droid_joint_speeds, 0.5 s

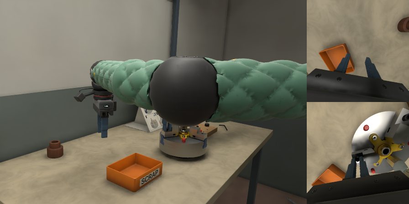R joints 83 11 -86 90 -98 93 -72, 756 171 125, 0 0 -100, -50 -87 0, 11. L joints 91 57 -93 89 90 -87 92, 850 450 151, 1 0 -100, 87 -50 0, 46. Torso joints 688. Base. Camera 208 1048 451, 57 -80 -21, -81 -59 5

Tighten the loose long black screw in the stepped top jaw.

[-0.05, -0.01, 0.06, -0.01, -0.04, 0.05, 0.93, 1.00, 0.00, 0.00, 0.00, 0.00, 0.00, 0.00, 0.00, 0.58, 0.001, 0.000, 0.000, 0.000]
